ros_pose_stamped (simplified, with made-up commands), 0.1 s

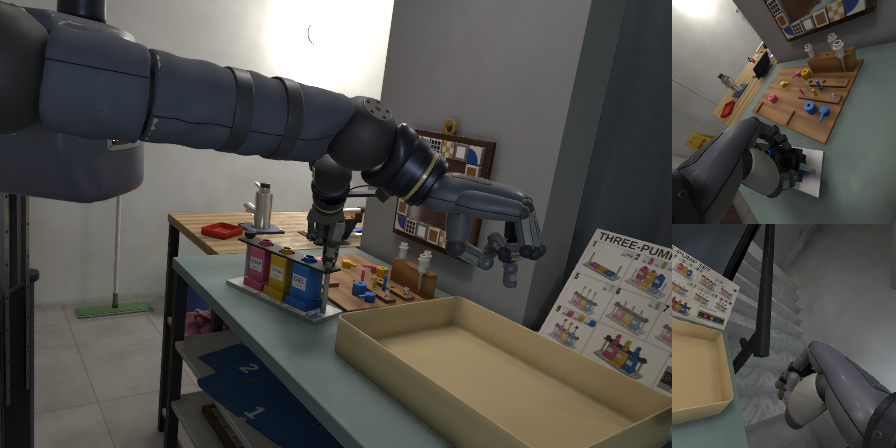R 688 -332 296, 43 1 -90, 90 -1 43, 0, tips 21 44 80, 18 47 124, 6 44 75, -10 40 66, -22 39 60. L 484 195 130, 0 0 -100, 3 -100 0, 30, tips 14 -25 124, 24 -69 125, 6 -70 126, -10 -40 66, -21 -40 59. Base. Camera 508 -893 456, -2 98 -22, 99 5 12
right_pose: {position: {x: 0.6880, y: -0.3320, z: 0.2955}, orientation: {x: 0.691, y: 0.689, z: 0.159, w: 0.152}}
right_gripper: {position: 0.0000}
right_thumb: {thumb_x: 0.0211, thumb_y: 0.0437, thumb_z: 0.0803}
right_index: {index_x: 0.0177, index_y: 0.0470, index_z: 0.1243}
right_middle: {middle_x: 0.0058, middle_y: 0.0437, middle_z: 0.0746}
right_ring: {ring_x: -0.0103, ring_y: 0.0402, ring_z: 0.0658}
right_little: {little_x: -0.0221, little_y: 0.0390, little_z: 0.0597}
left_pose: {position: {x: 0.4838, y: 0.1953, z: 0.1304}, orientation: {x: -1.000, y: -0.013, z: -0.001, w: 0.001}}
left_gripper: {position: 0.0299}
left_thumb: {thumb_x: 0.0145, thumb_y: -0.0248, thumb_z: 0.1241}
left_index: {index_x: 0.0237, index_y: -0.0693, index_z: 0.1254}
left_middle: {middle_x: 0.0063, middle_y: -0.0699, middle_z: 0.1256}
left_ring: {ring_x: -0.0097, ring_y: -0.0402, ring_z: 0.0658}
left_little: {little_x: -0.0211, little_y: -0.0396, little_z: 0.0591}
base: {forward: 0.0000, left: 0.0000, turn_left: 0.000}

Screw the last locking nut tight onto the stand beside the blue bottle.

right_pose: {position: {x: 0.6879, y: -0.3317, z: 0.2956}, orientation: {x: 0.691, y: 0.689, z: 0.159, w: 0.152}}
right_thumb: {thumb_x: 0.0211, thumb_y: 0.0439, thumb_z: 0.0800}
right_index: {index_x: 0.0175, index_y: 0.0477, index_z: 0.1248}
right_ring: {ring_x: -0.0103, ring_y: 0.0402, ring_z: 0.0657}
right_little: {little_x: -0.0225, little_y: 0.0383, little_z: 0.0600}
left_pose: {position: {x: 0.4830, y: 0.1956, z: 0.1303}, orientation: {x: -1.000, y: -0.004, z: -0.001, w: 0.001}}
left_gripper: {position: 0.0221}
left_thumb: {thumb_x: 0.0154, thumb_y: -0.0288, thumb_z: 0.1241}
left_index: {index_x: 0.0237, index_y: -0.0643, index_z: 0.1254}
left_middle: {middle_x: 0.0063, middle_y: -0.0639, middle_z: 0.1256}
left_little: {little_x: -0.0217, little_y: -0.0397, little_z: 0.0590}
